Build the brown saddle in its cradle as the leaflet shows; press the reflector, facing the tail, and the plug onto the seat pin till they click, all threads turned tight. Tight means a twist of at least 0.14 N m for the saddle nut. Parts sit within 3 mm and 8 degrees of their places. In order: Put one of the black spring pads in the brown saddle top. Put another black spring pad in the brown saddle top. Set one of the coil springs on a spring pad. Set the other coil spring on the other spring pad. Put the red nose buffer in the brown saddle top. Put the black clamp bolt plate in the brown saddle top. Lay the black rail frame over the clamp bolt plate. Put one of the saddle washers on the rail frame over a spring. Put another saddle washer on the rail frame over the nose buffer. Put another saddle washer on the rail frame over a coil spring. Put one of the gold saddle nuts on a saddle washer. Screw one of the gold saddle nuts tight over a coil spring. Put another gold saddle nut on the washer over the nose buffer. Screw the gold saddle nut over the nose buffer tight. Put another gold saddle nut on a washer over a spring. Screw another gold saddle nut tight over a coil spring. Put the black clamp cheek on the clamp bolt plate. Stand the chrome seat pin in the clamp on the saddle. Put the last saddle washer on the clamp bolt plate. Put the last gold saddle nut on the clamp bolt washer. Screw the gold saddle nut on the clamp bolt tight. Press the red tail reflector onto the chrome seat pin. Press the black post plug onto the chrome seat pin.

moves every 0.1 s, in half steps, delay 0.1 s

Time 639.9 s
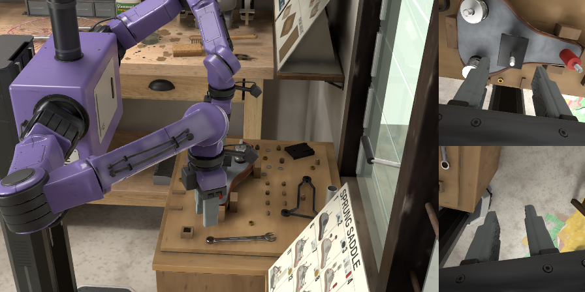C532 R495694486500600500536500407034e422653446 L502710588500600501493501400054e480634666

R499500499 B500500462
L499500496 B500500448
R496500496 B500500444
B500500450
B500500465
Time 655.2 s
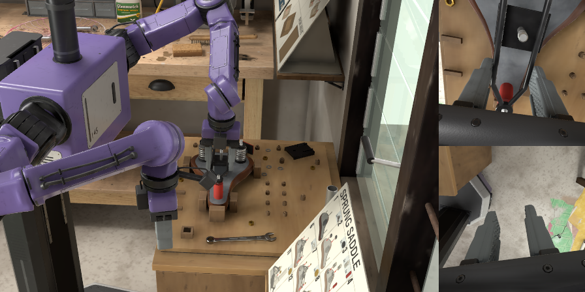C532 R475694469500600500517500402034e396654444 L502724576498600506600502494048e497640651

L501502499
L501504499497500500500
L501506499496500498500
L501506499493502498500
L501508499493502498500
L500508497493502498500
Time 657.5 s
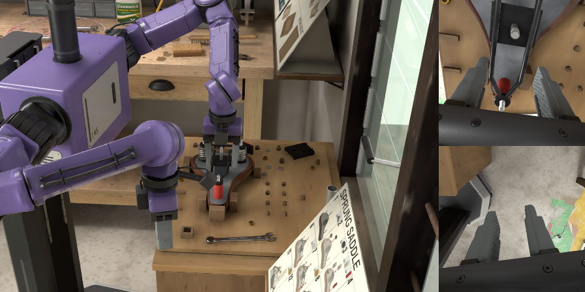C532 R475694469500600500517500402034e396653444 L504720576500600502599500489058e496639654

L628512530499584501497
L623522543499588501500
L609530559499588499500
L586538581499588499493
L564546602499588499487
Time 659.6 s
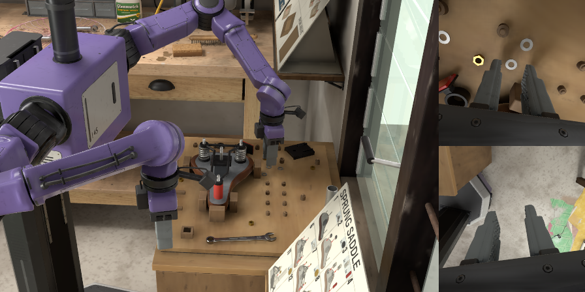C532 R475694469500600500517500402034e396653444 L538743610500600501519501402028e493651671

L499516501
L500510500
hold
L500504500
hold
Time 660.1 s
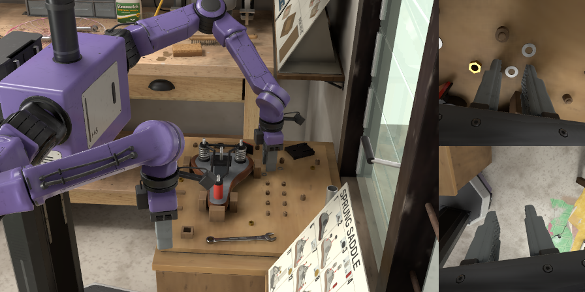C532 R475694469500600500517500402034e396653444 L537747610500600500519500402028e493653670

L500502500499500501482
hold
hold
hold
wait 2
L500478503
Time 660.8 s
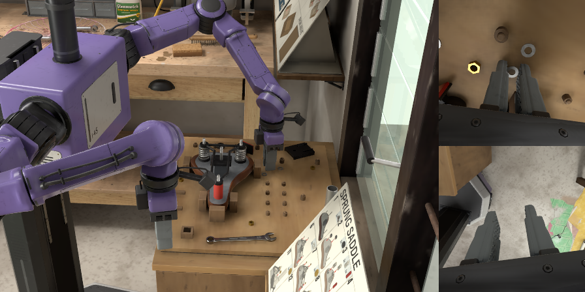C532 R475694469500600500517500401034e396653444 L538747610500600500519500402015e493653670

L500452503
L500416500
L496390498
L478376491
L455374485
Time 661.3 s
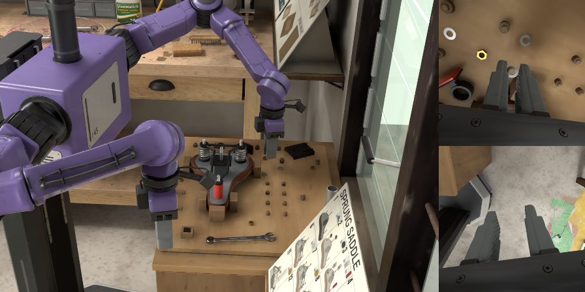C532 R475694469500600500517500402034e396653444 L537734610500600499519499402015e491649672

L423388474
L402406469
L399430469
L410448472501500501500
L440468480
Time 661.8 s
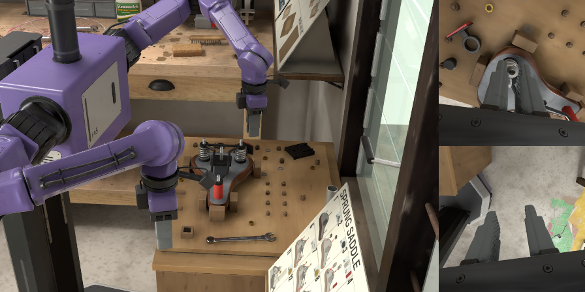C532 R475694469500600500517500402034e396653444 L522715606500600500519499402015e484640677

hold
hold
hold
hold
L497516503
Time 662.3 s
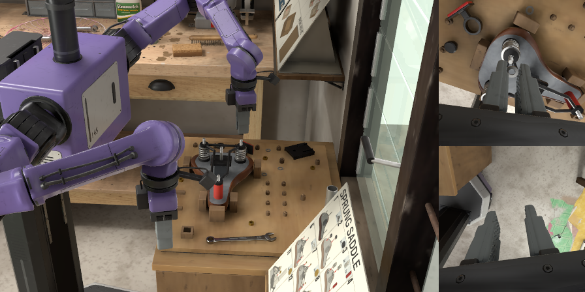C532 R475694469500600500517500402034e396653444 L517712604500600500519500402015e483639678

L494532503
L494542503
L497540503
L499538501
L500534500
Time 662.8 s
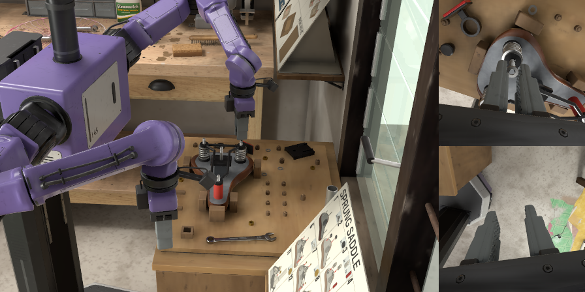C532 R475694469500600500517500402034e396653444 L516718604500600500519500402015e484640678

L500532500
L500528500
L500520500
hold
hold
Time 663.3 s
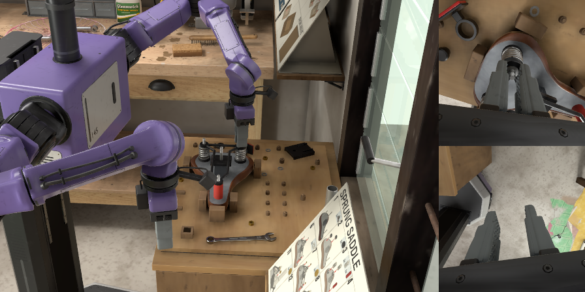C532 R475694469500600500517500402034e396653444 L516723604500600500519500402015e485642677

hold
hold
L500500500501500499511
hold
hold
hold
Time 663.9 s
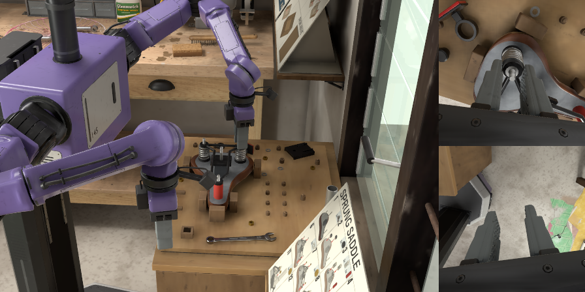C532 R475694469500600500517500402034e396653444 L516724604500600500519500402026e485642677

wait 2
L500474500
L503452500500498500503
L520446503500490500500
L539464507500478500500
L562500510499468501500
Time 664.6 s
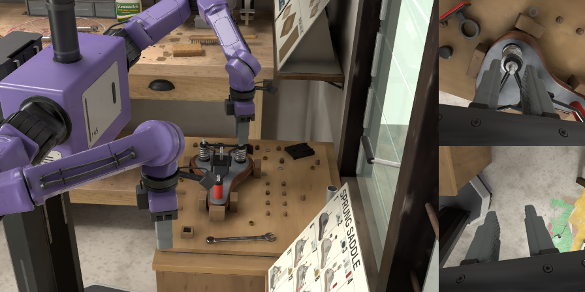C532 R475694469500600500517500402034e396653444 L517718604501600500521500402029e484641678

L579532510500460500505
L586554512500456500500
L589564512500456500503
L587568513499456499500
L586568515499456499500
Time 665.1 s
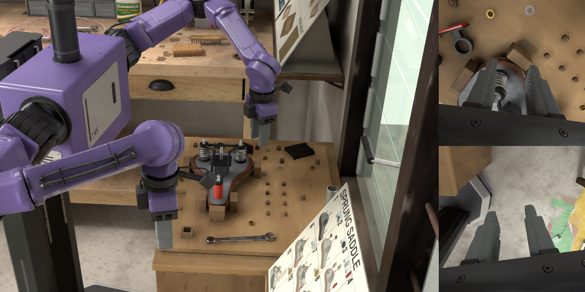C532 R475694469500600500517500402034e396653444 L531723606499600500544501410037e488643673

L576560513500462497500
L562548510501468499500
L539532507
hold
L507506502499496499500
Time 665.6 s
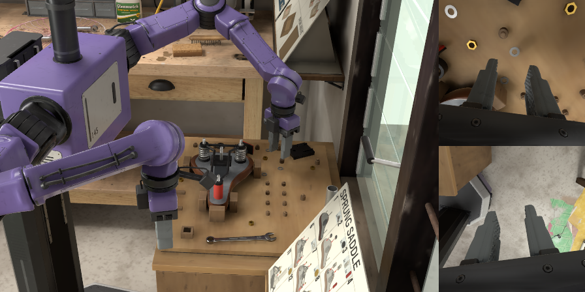C532 R475694469500600500517500402034e396653444 L545734608499600501564501424037e494648667

hold
hold
hold
L501526499500500500493
L500550500501500499491
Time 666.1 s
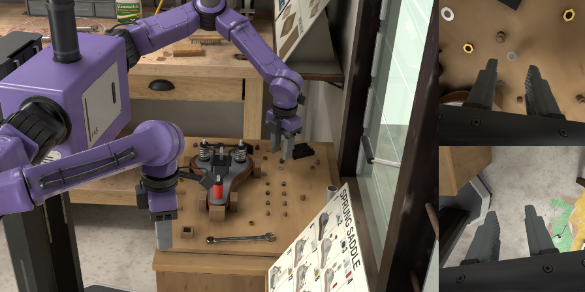C532 R475694469500600500517500402034e396653444 L546735608500600500566500425037e494649667

L500564500
L500562500
L500544500
L500528500
L499516501
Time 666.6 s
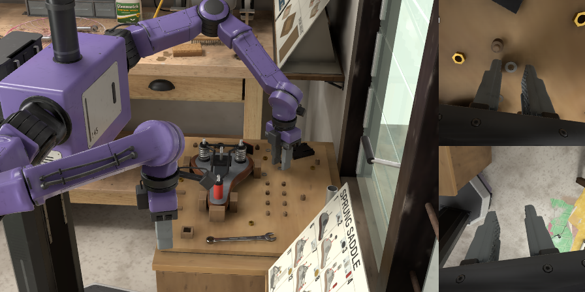C532 R475694469500600500517500402034e396653444 L546745608500600501566500425028e496653665

L500512500
hold
hold
L501502501500498500482
hold
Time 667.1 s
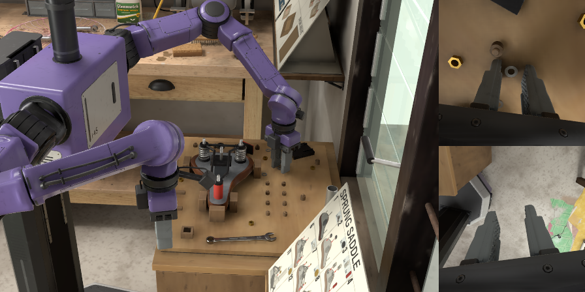C532 R475694469500600500517500402034e396653444 L546747608501600500566500425028e496654665

hold
L500502500500500500500
hold
hold
L499480501
L497456500
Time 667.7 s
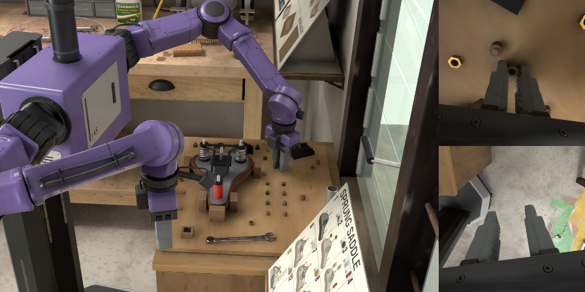C532 R475694469500600500517500402034e396653444 L546747608500600500566500425015e496654665

L486430486
L468416467
L443420441
L424430420
L413440406
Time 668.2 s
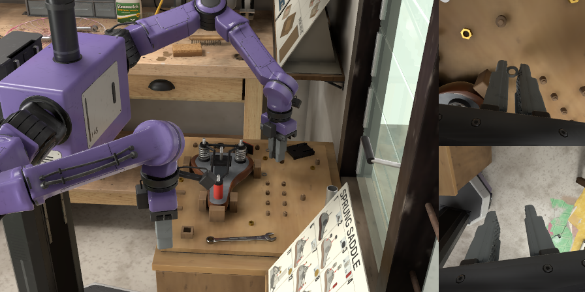C532 R475694469500600500517500402034e396653444 L541734603501600500566500425015e494649666

L408446400
L405450400
L403450399
L402450400
L402450400
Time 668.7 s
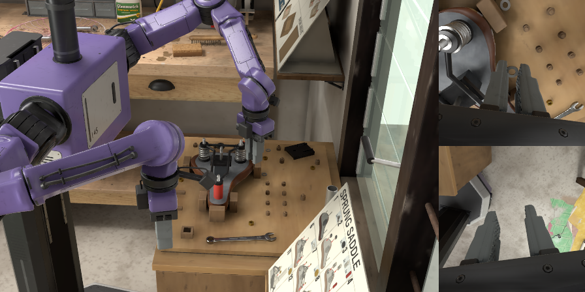C532 R475694469500600500517500402034e396653444 L523723584501600501566500425015e495642659

L403450399
L406452402
L416458412
L431466428
L456478454
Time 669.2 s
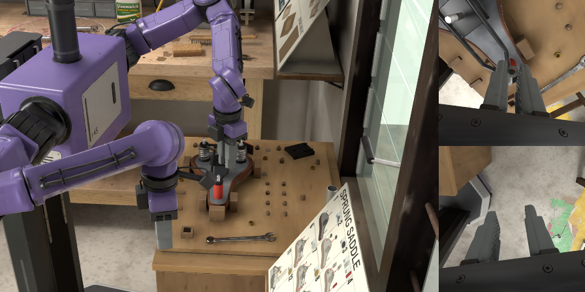C532 R475694469500600500517500402034e396653444 L505714565501600501566500425015e497636646

hold
L490496493
hold
hold
hold
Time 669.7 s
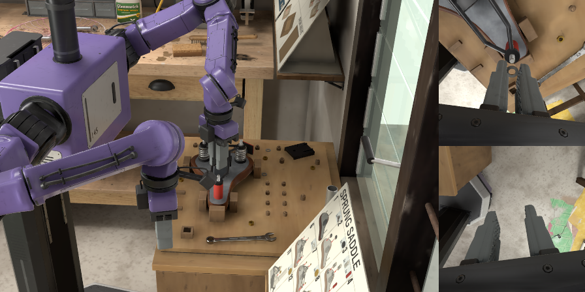C532 R475694469500600500517500402034e396653444 L501712560500600500566500425015e497635641

L500516500
L501532499499502501500
L500542500
L500542500
L500538500
L500534500
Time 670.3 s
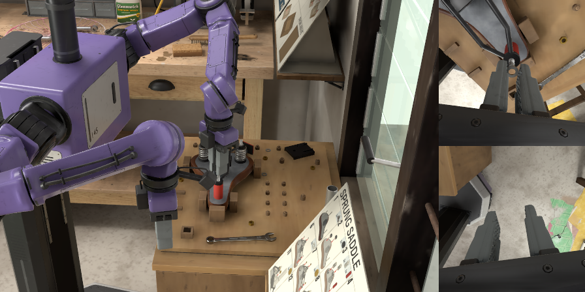C532 R475694469500600500517500402034e396653444 L501717560500600500566500425015e498637640

L500532500
L500528500
L500520500
hold
L500504500
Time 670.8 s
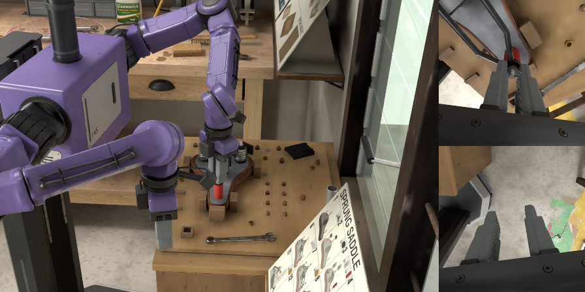C532 R475694469500600500517500402034e396653444 L501723560500600500566500425015e499640639

hold
hold
L500500500500500500511
hold
hold
hold
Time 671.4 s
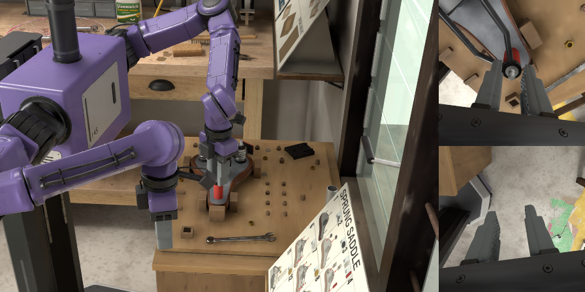C532 R475694469500600500517500402034e396653444 L501724560500600500566500425026e499640639

L500484500
L500458500
L500434500
L499422501
L499432501
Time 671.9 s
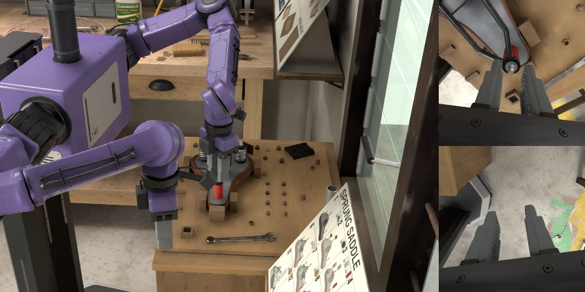C532 R475694469500600500517500402034e396653444 L501719560500600500566500425026e498638640

hold
hold
L500494500
hold
L500498500
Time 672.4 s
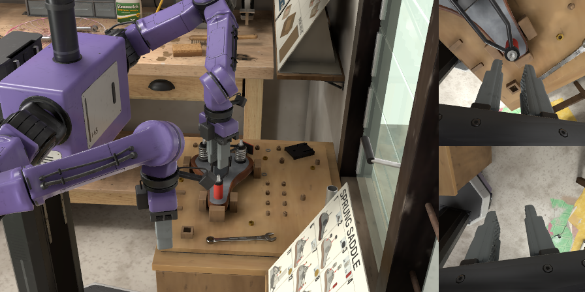C532 R475694469500600500517500402034e396653444 L501711560500600500566500425026e496635642

hold
B500500505
B500500519
R501500501 B500500538
L501500504 B500500552
B500500556
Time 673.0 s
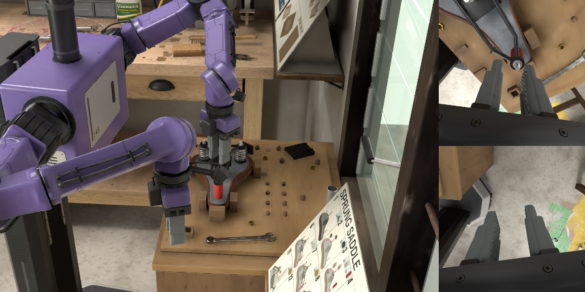C532 R482694474500600500524500403034e403654444 L502710567500600500571500429026e493634646

R501498504 B500500550
B500500536
B500500517
R497500494 L499500496
hold
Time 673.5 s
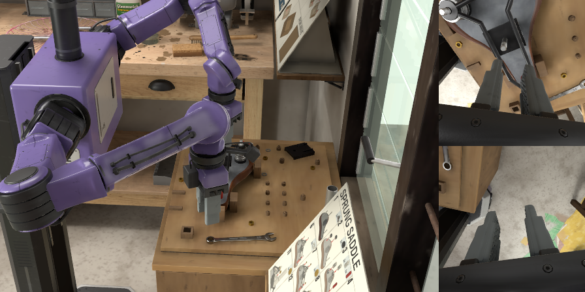C532 R496694487500600500537500407034e423653446 L502710582500600500579500439026e482634660

hold
hold
R500500503
hold
hold
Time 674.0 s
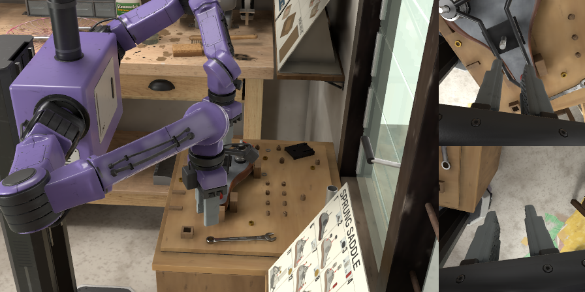C532 R495694486500600500536500407034e423653446 L502710581500600500579500439026e482634660

hold
L516504523500510500503
L533508549500520500507
L555514581500530500500
L567518599500538500503
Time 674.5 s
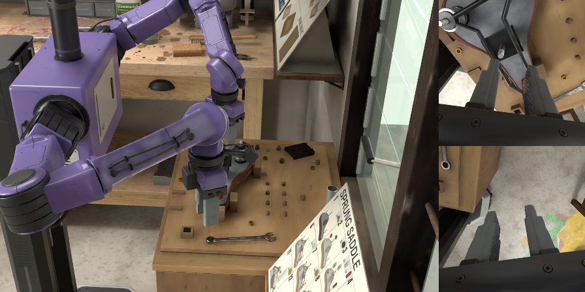C532 R495694486500600500536500407034e423653446 L505711585500600500576500435033e482635662

L575524611500542500500
L578528614500544500500
L577538612500544500500
L575546611501544499500
L572558608501542499500
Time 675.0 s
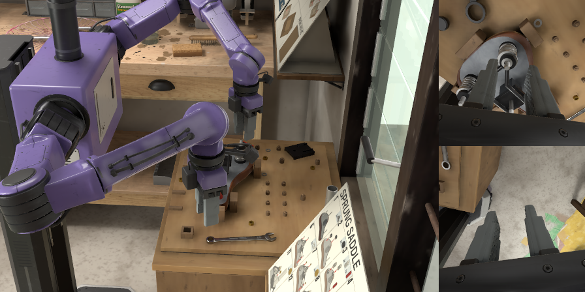C532 R495694486500600500536500407034e423653446 L520716606499600499554500416036e478639674

L571566606501542499503
L570572602501540499500
L567572599501540499500
L559564588501534499500
L546552572500528500500
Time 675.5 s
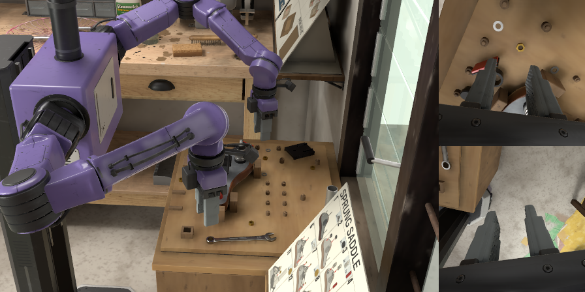C532 R495694486500600500536500407034e423653446 L533729626499600500529500404039e477645680

L530532546
hold
hold
L503502503501502499500
hold
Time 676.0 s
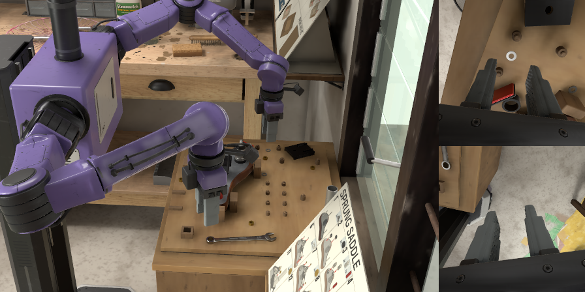C532 R495694486500600500536500407034e423653446 L538735633499600500520500402039e477649682

hold
L500526500499500499491
L500548500499500499489
L499562501
L500558500
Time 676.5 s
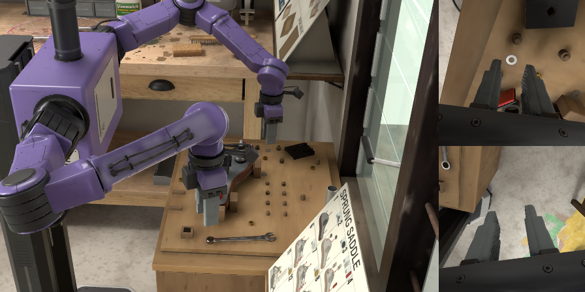C532 R495694486500600500536500407034e423653446 L539739633500600500519500402028e478651681

L500544500
L499530499
L499518499
hold
L500506500
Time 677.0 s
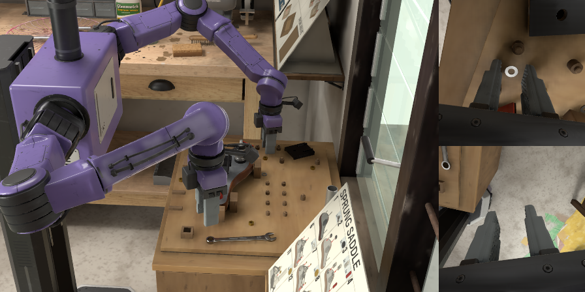C532 R495694486500600500536500407034e423653446 L538746633500600500519500402028e479655680

hold
L500502500500500500482
hold
hold
hold
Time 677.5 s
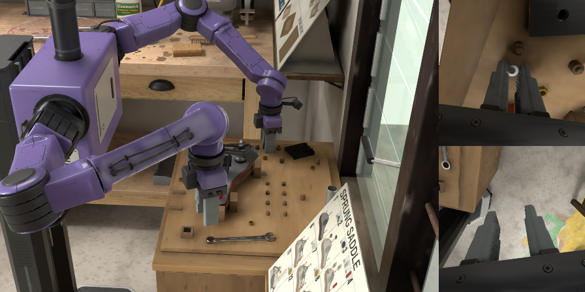C532 R495694486500600500536500407034e423653446 L538747633500600500519500402015e479655680

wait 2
L500478500
L497454497
L480426488
L457412475
L427414459
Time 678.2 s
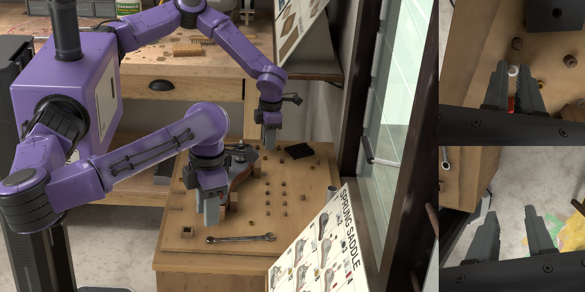C532 R495694486500600500536500407034e423653446 L538741633500600500519499402015e478652681

L404424445
L390434437501500501500
L381438434
L379440431
L376440431
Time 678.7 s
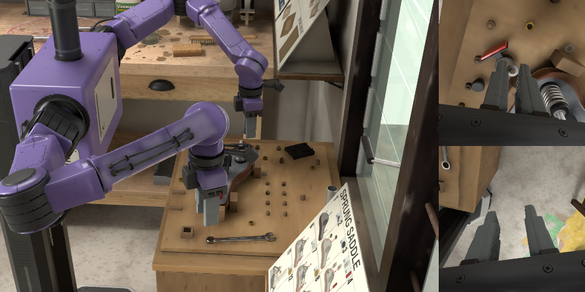C532 R495694486500600500536500407034e423653446 L521726623501600500519500402015e472644685

L377442429
L380442432
L394450441
L412460451
L441474467
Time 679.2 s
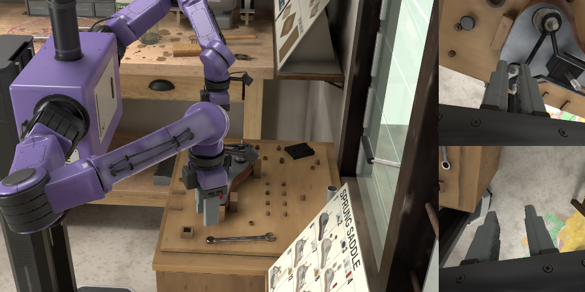C532 R495694486500600500536500407034e423653446 L500716611501600500519500402015e469637685

hold
hold
hold
hold
L497516500
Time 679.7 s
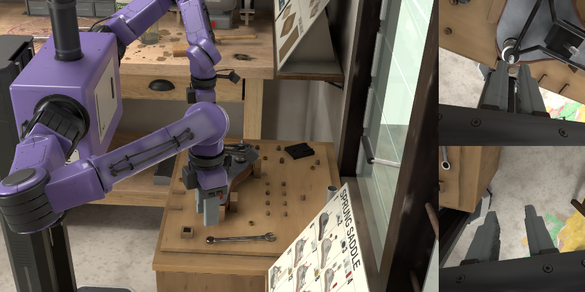C532 R495694486500600500536500407034e423653446 L491712605500600500519500402015e469635684

L494532500
L493542501
L494540500
L497536500
L497534500
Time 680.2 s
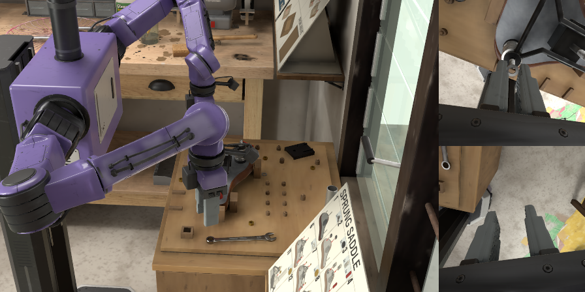C532 R495694486500600500536500407034e423653446 L490718605500600500519500402015e471637683

L500532500
L500530500
hold
L500512500
hold
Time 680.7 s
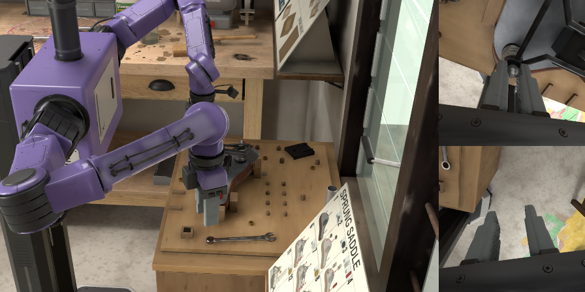C532 R495694486500600500536500407034e423653446 L490723605500600500519500402015e473639682

hold
hold
L500500500500500500511
hold
hold
hold
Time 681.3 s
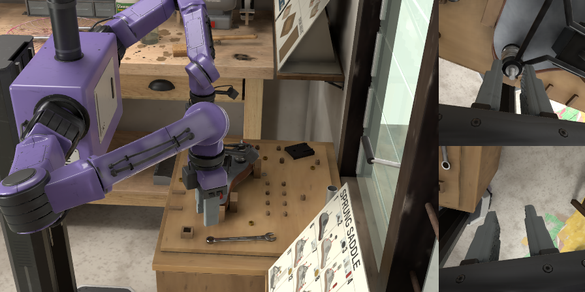C532 R495694486500600500536500407034e423653446 L490724605500600500519500402026e473639682

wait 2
L500472500
L504444502500500500503
L529424511500502500500
L559424521500504500505
L591444532500506500500
L612468539500508500500
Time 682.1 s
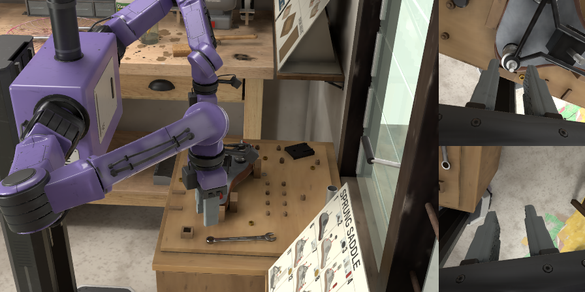C532 R495694486500600500536500407034e423653446 L493714606500600500519500402033e470636684

L623500543500508500500
L623528543500508500500
L616558541500508500500
L607582539501508499503
L598596536501508499500
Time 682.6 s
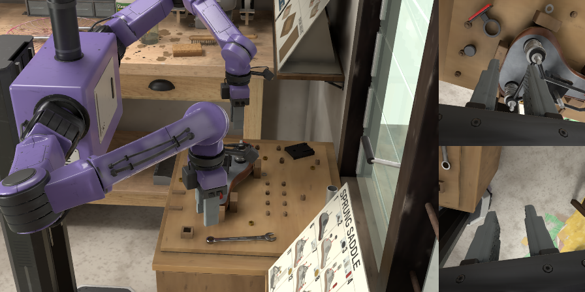C532 R495694486500600500536500407034e423653446 L516714614500600500513500401033e472638682

L590602533
L579592527500506497500
L563576523
L541550514500504497500
hold
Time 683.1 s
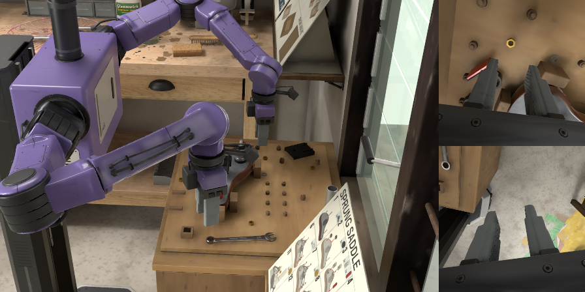C532 R495694486500600500536500407034e423653446 L533731620500600500509500400036e479647677

hold
L501504501
hold
hold
L500520500500498500492
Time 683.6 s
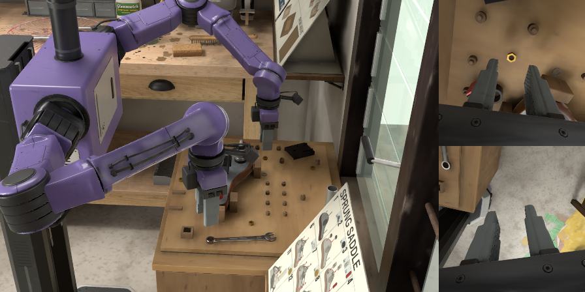C532 R495694486500600500536500407034e423653446 L535735621500600500508500400036e480649676

L500540500500496500489
L499554501499494501500
L499556501
L500544500
L500532500500498500500
